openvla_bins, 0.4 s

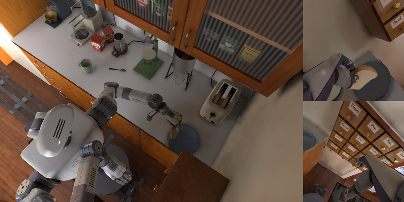R -147 321 985, -2 42 91, 83 52 -22, 96, tips 15 -12 123, 21 106 124, 4 106 125, -13 107 122, -28 104 102. L 152 162 1278, 29 58 76, -77 -33 55, 7, tips 15 -35 124, 23 -58 125, 6 -58 125, -10 -41 63, -21 -40 57. Base. Camera 1376, 2 -42 -91

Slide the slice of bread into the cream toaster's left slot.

128 128 128 128 128 128 255 128 128 128 128 128 128 128 128 128 128 128 128 128 128 128 129 126 123 132 124 129 16 128 128 128 128 128 128 128 128 128 128 128 128 128 128 128 128 128 128
